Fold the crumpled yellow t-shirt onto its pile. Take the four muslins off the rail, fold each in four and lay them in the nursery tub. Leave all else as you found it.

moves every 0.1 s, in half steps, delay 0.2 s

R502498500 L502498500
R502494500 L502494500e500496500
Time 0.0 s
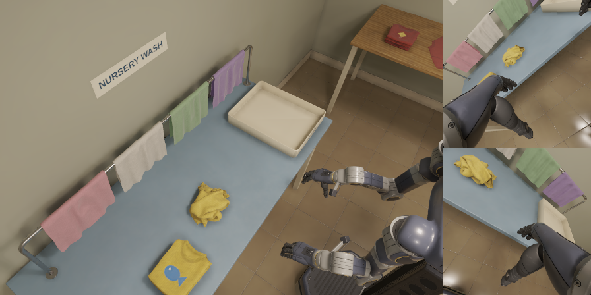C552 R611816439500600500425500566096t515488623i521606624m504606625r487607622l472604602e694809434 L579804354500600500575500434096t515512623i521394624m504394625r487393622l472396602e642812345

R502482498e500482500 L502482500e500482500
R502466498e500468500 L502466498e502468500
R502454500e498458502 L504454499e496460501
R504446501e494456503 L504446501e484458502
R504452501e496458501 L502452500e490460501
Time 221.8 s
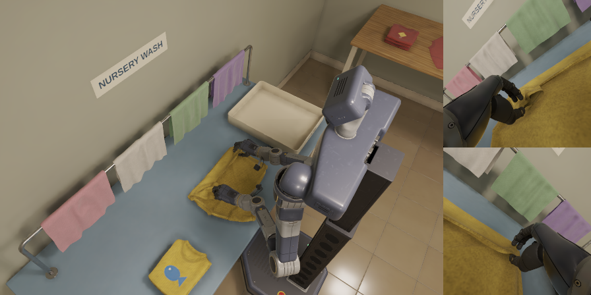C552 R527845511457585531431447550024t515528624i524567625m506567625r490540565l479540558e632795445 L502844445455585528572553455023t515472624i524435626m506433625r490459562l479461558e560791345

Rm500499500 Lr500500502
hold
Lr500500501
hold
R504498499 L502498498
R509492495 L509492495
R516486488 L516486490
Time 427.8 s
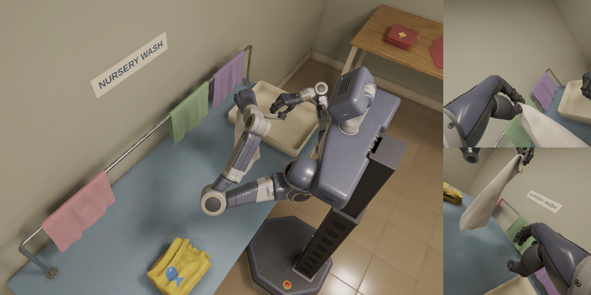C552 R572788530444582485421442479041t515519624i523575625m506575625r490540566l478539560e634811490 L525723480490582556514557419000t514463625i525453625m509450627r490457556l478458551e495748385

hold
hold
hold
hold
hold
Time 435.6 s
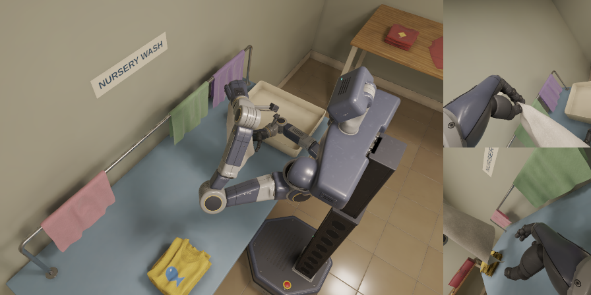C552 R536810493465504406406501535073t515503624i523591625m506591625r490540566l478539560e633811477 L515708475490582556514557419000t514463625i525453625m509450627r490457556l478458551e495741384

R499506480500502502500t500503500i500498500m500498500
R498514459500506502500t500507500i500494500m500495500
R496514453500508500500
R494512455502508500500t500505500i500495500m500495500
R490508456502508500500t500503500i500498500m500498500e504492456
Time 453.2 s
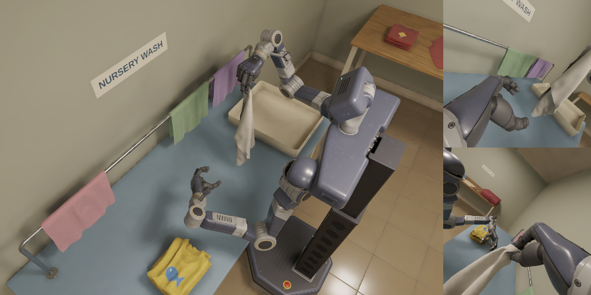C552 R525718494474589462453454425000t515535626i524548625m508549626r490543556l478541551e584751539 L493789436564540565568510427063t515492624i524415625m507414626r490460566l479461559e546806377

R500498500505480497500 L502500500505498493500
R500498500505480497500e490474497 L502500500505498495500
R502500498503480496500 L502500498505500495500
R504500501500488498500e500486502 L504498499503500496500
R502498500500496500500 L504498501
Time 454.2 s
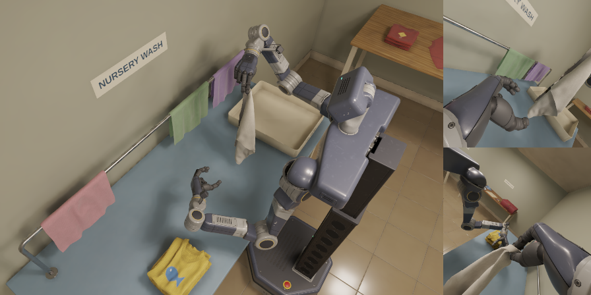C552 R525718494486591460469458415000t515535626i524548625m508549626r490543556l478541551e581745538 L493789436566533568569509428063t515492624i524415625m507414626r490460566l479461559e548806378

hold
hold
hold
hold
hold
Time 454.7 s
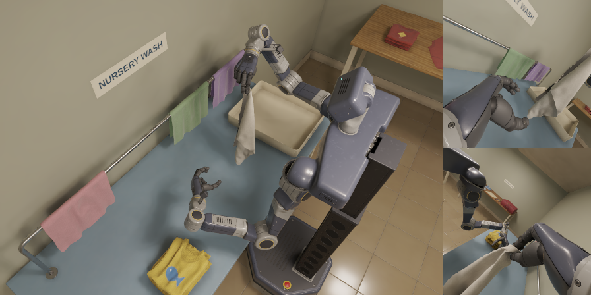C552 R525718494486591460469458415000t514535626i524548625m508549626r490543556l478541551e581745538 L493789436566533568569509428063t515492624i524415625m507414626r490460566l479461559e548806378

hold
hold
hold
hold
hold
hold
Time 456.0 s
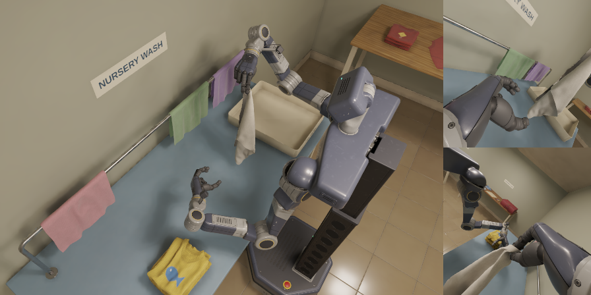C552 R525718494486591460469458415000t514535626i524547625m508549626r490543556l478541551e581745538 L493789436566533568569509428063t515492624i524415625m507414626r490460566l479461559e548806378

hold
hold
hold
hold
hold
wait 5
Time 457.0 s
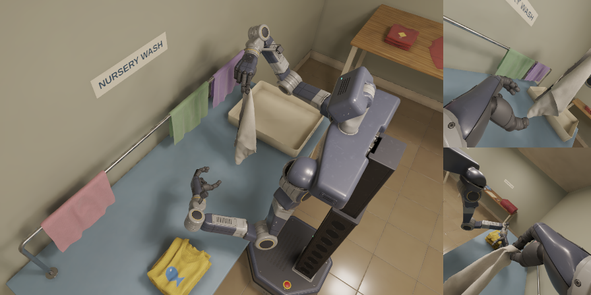C552 R525718494486591460469458415000t514535626i524547625m508549626r490543556l478541551e581745538 L493789436566533568569509428063t515492624i524415625m507414626r490460566l479461559e548806378

hold
hold
hold
hold
hold
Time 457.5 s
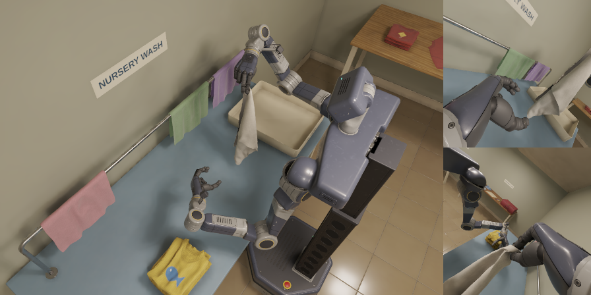C552 R525718494486591460469458415000t514535626i524547625m508549626r490543556l478541551e581745538 L493789436566533568569509428063t515492624i524415625m507414626r490460566l479461559e548806378

hold
hold
hold
hold
hold
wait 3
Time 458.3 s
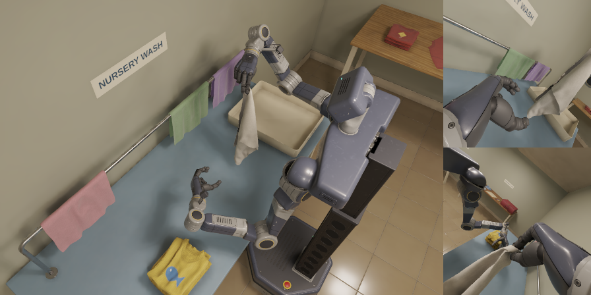C552 R525718494486591460469458415000t514535626i524547625m508549626r490543556l478541551e581745538 L493789436566533568569509428063t515492624i524415625m507414626r490460566l479461559e548806378

hold
hold
hold
hold
hold
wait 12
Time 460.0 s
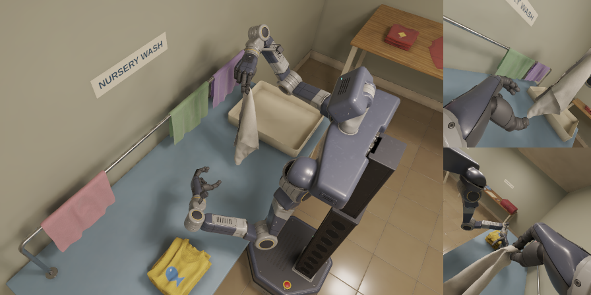C552 R525718494486591460469458415000t514535626i523547625m508549626r490543556l478541551e581745538 L493789436566533568569509428063t515492624i524415625m507414626r490460566l479461559e548806378

hold
hold
hold
hold
hold
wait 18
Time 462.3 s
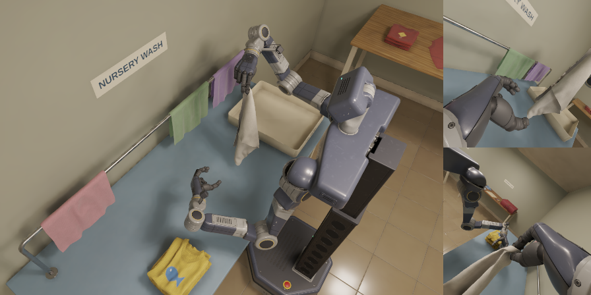C552 R525718494486591460469458415000t514535626i523547625m508549626r490543556l478541551e581745538 L493789436566533568569509428063t515492624i524415625m507414626r490460566l479461559e548806378

hold
hold
hold
hold
hold
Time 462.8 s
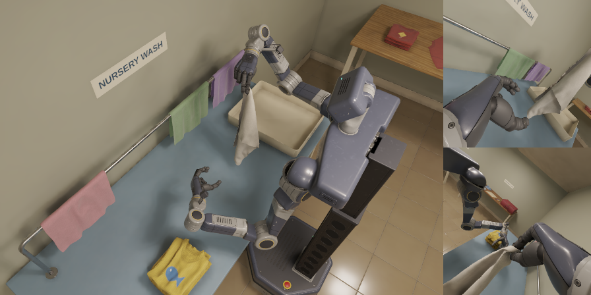C552 R525718494486591460469458415000t514535626i523547625m508549626r490543556l478541551e581745538 L493789436566533568569509428063t515492624i524415625m507414626r490460566l479461559e548806378

hold
hold
hold
hold
hold
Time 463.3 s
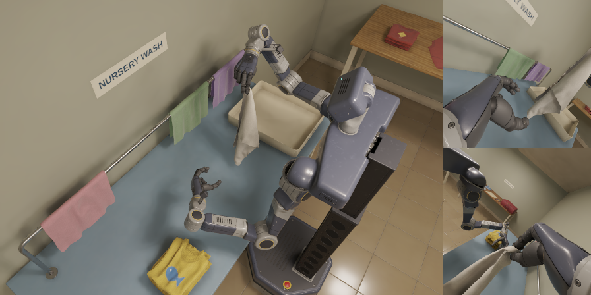C552 R525718494486591460469458415000t514535626i523547625m508549626r490543556l478541551e581745538 L493789436566533568569509428063t515492624i524415625m507414626r490460566l479461559e548806378

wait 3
L508524513498496500500t500499500m500501500
L514550528498492498500t500494500i500503500m500503500r500500499
L517558535498492498500t500499500i500501500m499500500r500500499
L521556535496492499500m499500500r500499500
L523552536496492499500r500500501
L523548536496492497500
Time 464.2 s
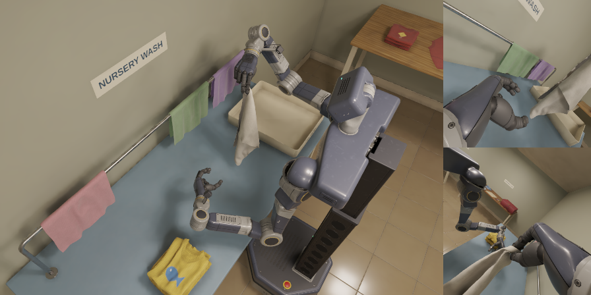C552 R525718494486591460469458415000t514535626i523547625m508549626r490543556l478541551e581745538 L496801443563533571573506432059t515490624i524416625m506415626r490460566l479461559e556810384

L525546536496492497500
L527544538496492499500
L529540538498492500500
L533536539498490498500
L535534541498488498500
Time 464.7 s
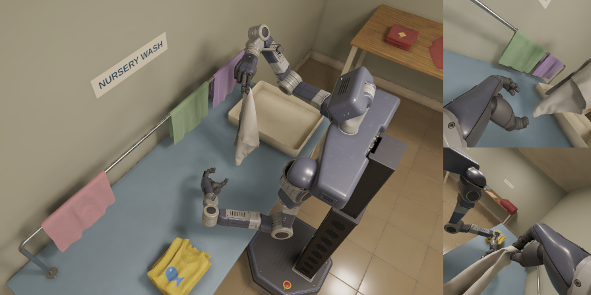C552 R525718494486591460469458415000t514535626i523547625m508549626r490543556l478541551e581745538 L503814454558534574578503438060t515491624i524416625m506415626r490460566l479461559e569812392

L538532544498488500500
L540530544498490498500
L540530544498490498500e556488536
L538528546498490500500
L536524547498492500500
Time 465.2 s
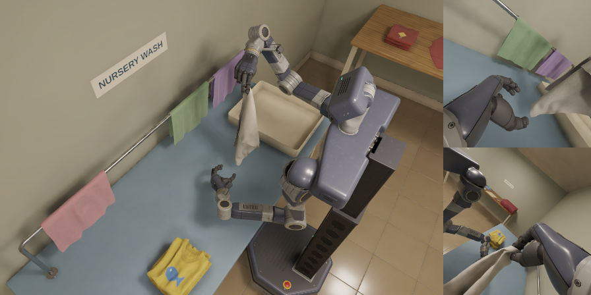C552 R525718494486591460469458415000t514535626i523547625m508549626r490543556l478541551e581745538 L513823466550534580584500446060t515491624i524416625m506415626r490460566l479461559e585810402

L536524549500496500500
L533524551
L533522553
L530518549
L518510529
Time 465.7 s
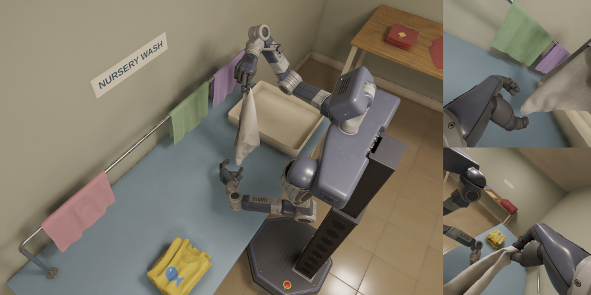C552 R525718494486591460469458415000t514535626i523547625m508549626r490543556l478541551e581745538 L522830481548534581586500449060t515491624i524416625m506415626r490460566l479461559e594807405

L507502509
hold
hold
hold
hold
L501498496
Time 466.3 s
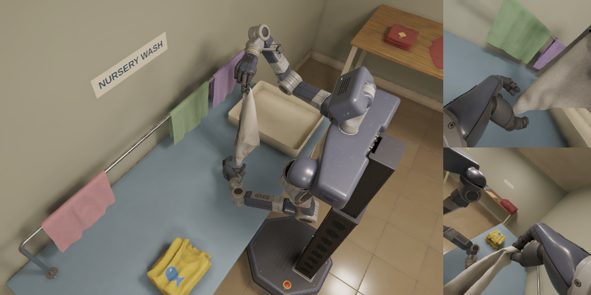C552 R525718494486591460469458415000t514535626i523547625m508549626r490543556l478541551e581745538 L524831485547534581586500450060t515491624i524416625m506415626r490460567l479461559e595806405

L499498496
hold
hold
hold
hold
hold
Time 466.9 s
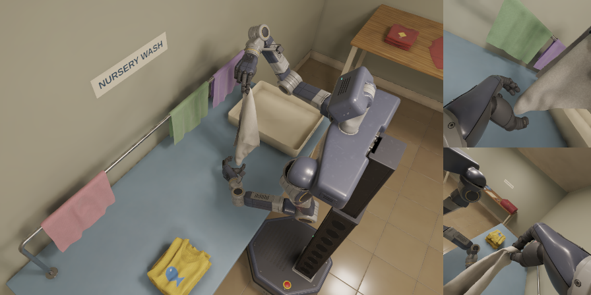C552 R525718494486591460469458415000t514535626i523547625m508549626r490543556l478541551e581745538 L524831484547534581586500450060t515491624i524416625m506415626r490460566l479461559e595806405

hold
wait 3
Lt500498500i500502500m501503500
L502498498t500495500i500505500m501505500
Lm500505500
Lt500496500i500505500m500505500
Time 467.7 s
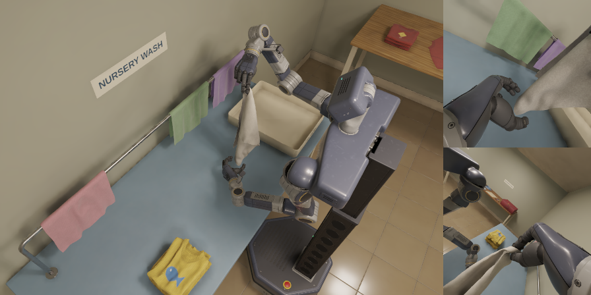C552 R525718494486591460469458415000t514535626i523547625m508549626r490543556l478541551e581745538 L524831484547534581586500450056t515489624i524418625m507418626r490460567l479461559e595806405

Lt500496500i500505500m500506500
Lt500496500i500505500m500506500
Lt500496500i500505500m500506500
Lt500496500i500505500m500506500
Lt500496500i500505500m500506500
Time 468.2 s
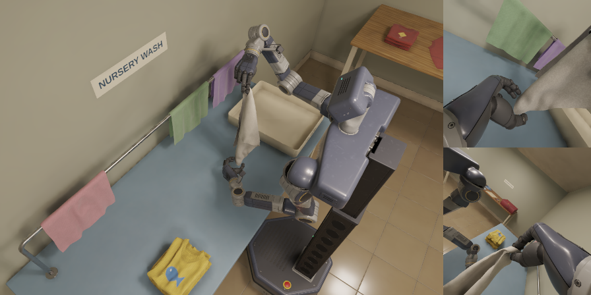C552 R525718494486591460469458415000t514535626i523547625m508549626r490543556l478541551e581745538 L524831484547534581586500450041t515482624i524426625m506427626r490460566l479461559e595806405

Lt500496500i500505500m500506500
Lt500495500i500505500m500506500
Lt500495500i500505500m500506500
Lt500495500i500505500m500506500
Lt500495500i500506500m500506500
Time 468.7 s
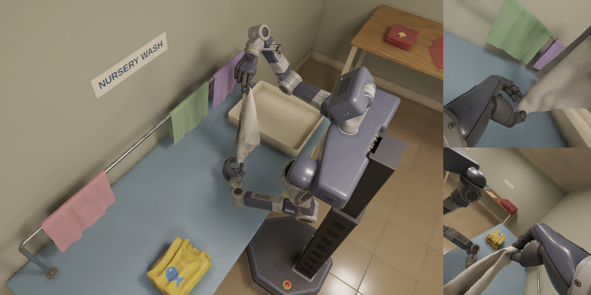C552 R525718494486591460469458415000t514535626i523547625m508549626r490543556l478541551e581745538 L524831484547534581586500450026t515476625i524434626m506437626r490460567l479461559e595806405

Lt500495500i500506500m500506500
Lt500495500i500506500m500506500
Lt500495500i500506500m500506500
Lt500495500i500506500m500506500
Lt500494500i500506500m500506500
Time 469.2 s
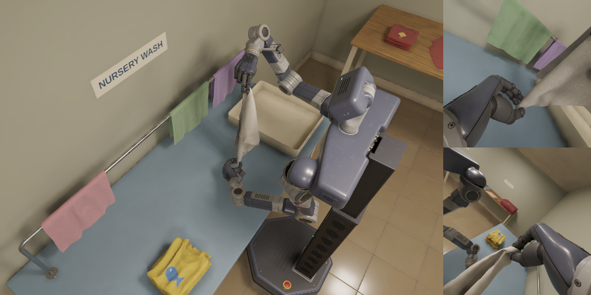C552 R525718494486591460469458415000t514535626i523547625m508549626r490543556l478541551e581745538 L524831484547534581586500450009t515468625i524443626m506446626r490460566l479461559e595806405

Lt500494499i500506499m500506499
Lt500494500i500507499
Lt500493500
Lt500491497i498504499m499506497r500500499
Lt501483494i497507497m498509495r500500497l500500498
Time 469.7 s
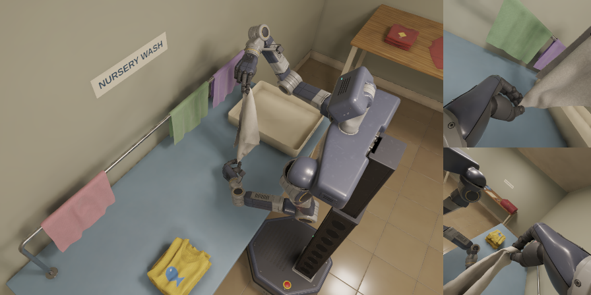C552 R525718494486591460469458415000t514535626i523547625m508549626r490543556l478541551e581745538 L524831484547534581586500450001t515466626i525450626m507450627r490460567l479461559e595806405

Lt502477491i496511495m498512493l501500497
L502500500i497510496r500500497
Lr500500497l501499498
L502498500r500500497l500500498
L504498501r500500497l500500498
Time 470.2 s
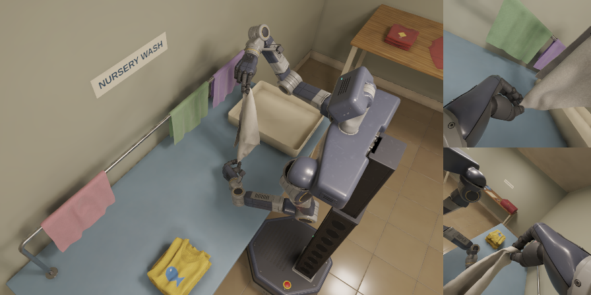C552 R525718494486591460469458415000t514535626i523547625m508549626r490543556l478541551e581745538 L524831485547534581586500450000t514465625i524451625m505451626r490460562l479460556e595806405

Lr500500497l500500498
Ll500499498
L502498500r500499497l500499498
Ll500499498
hold
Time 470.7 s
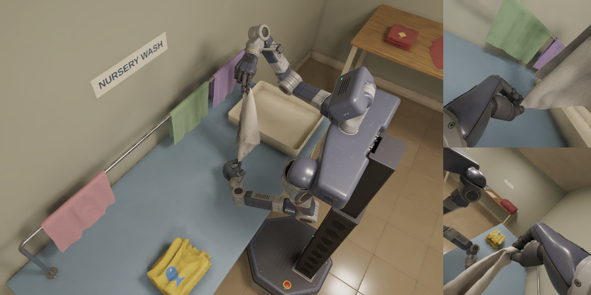C552 R525718494486591460469458415000t514535626i523547625m508549626r490543556l478541551e581745538 L524831485547534581586500450000t514465625i524451625m505451626r490460558l479459553e595806405

Lr499499499l500499499
hold
Lr500498499
hold
R504500501500504500500 L493494489498500502500
R511506510500512500500 L473482464493500509500e486504500
R518512519500518500500 L458472442488502514500
R521516523500520500500 L452466437486502516500
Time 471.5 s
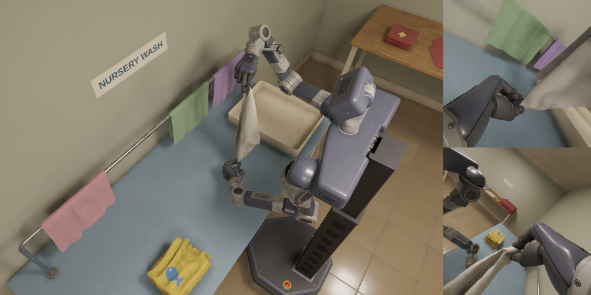C552 R526719495484591461465458416000t514535626i523547625m508549626r490543556l478541551e583746539 L521829482546537580586502450000t514465625i524451625m505451626r490457556l478458551e594807405

R521514523500520500500 L456462441486502516500
R521514521500520500500 L457460444486500516500
R521514521500522500500 L461458446488500516500
R523514523500522500500 L466456451488502516500
R523514525500520500500 L470454455486504516500
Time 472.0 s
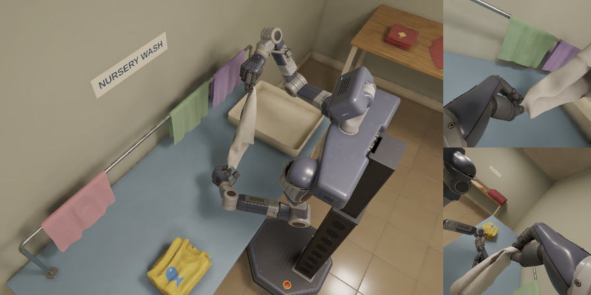C552 R531723502476591465449458425000t514535626i523547625m508549626r490543556l478541551e592754543 L509820466540555574585508448000t514465625i524451625m505451626r490457556l478458551e585810401

R523514525500520500500 L471450460485506520500
R524516528502520500500 L473448462487508524500
R526516530502520500500 L477444462488510527500
R526514532500520500500 L477440462488512529500
R528514532500518500500e541518510 L477438462486514528500
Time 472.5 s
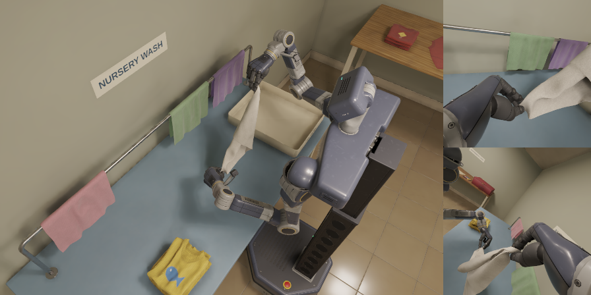C552 R537728510469591471435458436000t514535626i523547625m508549626r490543556l478541551e601761546 L500807454530571563579518442000t514465625i524451625m505451626r490457556l478458551e572812393

R528516532500518498500 L480436467486514526500
R528516532500520498500 L484432472488512527500e428484452
R526516530500520500500 L485432474488512529500m500511494
R524516528500520500500 L489432478486512528500
R523516525500520500500 L494432487488512529500
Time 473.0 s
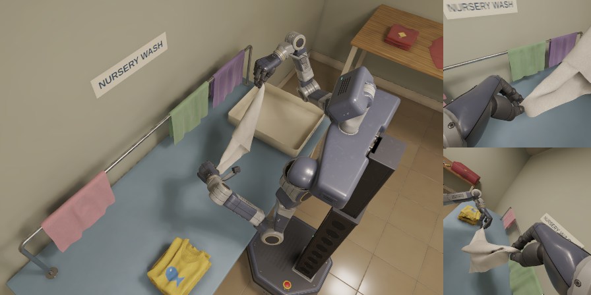C552 R543732520465591476424458450000t514535626i523547625m508549626r490543556l478541551e612766548 L494789445516585550565529430000t515465625i524451625m506451626r490457556l478458551e552808381

R519518521500518500500 L499434494490512529500
R518518519502518500500 L503436496492514529500
R516518516502518500500 L504436499496516528500
R516518514500518500500 L504436499498516528500
R514518514500518498500 L506436499498516530500
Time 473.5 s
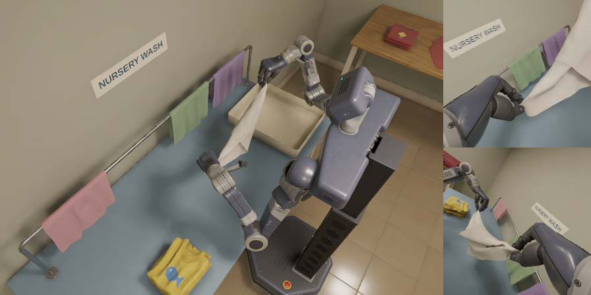C552 R548738527461591484417458464000t514535626i523547625m508549626r490543556l478541551e619772546 L492771443497591541546538419000t515465625i524451625m508451626r490457556l478458551e535800374

R512518514500518498500 L506434499496516530500
R512518512500518500500 L504434499496516530500e450454481
R513518510500518500500 L504436499498516528500e454454482
R511520508500518500500 L504436499498516528500e457454488
R509520507500518500500 L504434499498516530500e459450492
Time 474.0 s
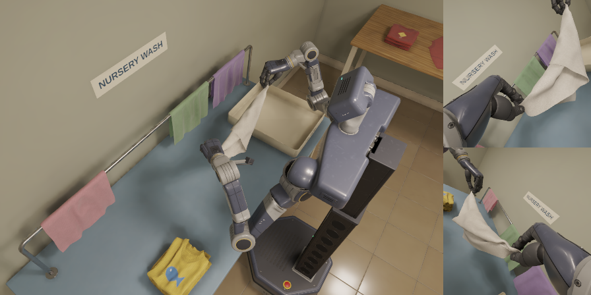C552 R551743531459591491412458480000t514535626i523547625m508549626r490543556l478541551e625778543 L492753443477589539521544413000t515465625i524451625m508451626r490457556l478458551e521788369

R507520505500518500500 L506434499498516530500
R506518503500516500500 L504444499499514524500
R504508501 L502470498498508512500
hold
L502500498
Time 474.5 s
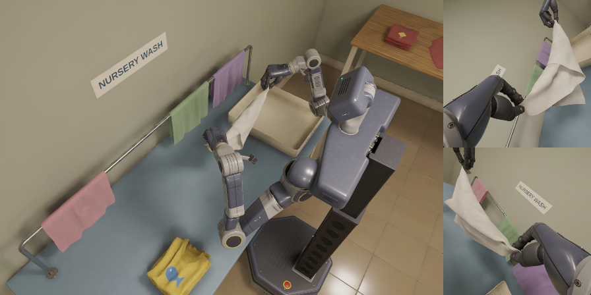C552 R552748533458591496410458493000t514535626i523547625m508549626r490543556l478541551e628783540 L492738443462583541499544410000t515465625i524451625m508451626r490457556l478458551e511776367

hold
hold
hold
hold
hold
